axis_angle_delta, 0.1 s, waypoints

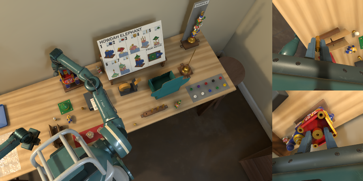R 639 -265 931, -4 3 -100, 62 78 0, 33. L 384 122 919, 0 0 -100, 51 -86 0, 12. Base. Camera -157 -132 2325, 27 -26 -93, -67 -75 2

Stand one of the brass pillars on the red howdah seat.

right position: 0.0 0.0 0.0; rotation: 0.04 -0.04 1.00 16.7
left position: 0.1 0.0 0.0; gripper: 0.6
base: 0.0 0.0 0.0
